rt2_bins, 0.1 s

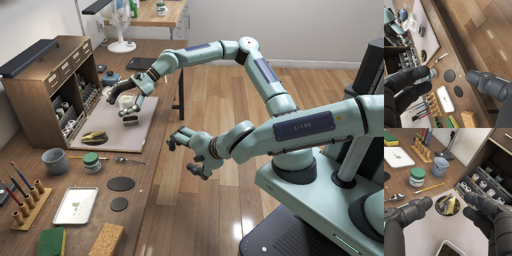R 500 -751 156, 85 -15 -50, 3 -94 33, 56, tips 0 -40 177, 15 38 178, -15 40 178. L 499 -326 178, 6 -76 -65, -16 64 -75, 60, tips 0 42 167, 15 -40 169, -15 -40 169. Camera 893 182 775, -52 -61 -60, -76 65 0

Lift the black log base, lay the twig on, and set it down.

0 126 131 131 128 128 128 155 128 128 128 128 128 128 128 128 128 128 128 128 128 128 128 154 128 128 128 128 128 128 128 128 128
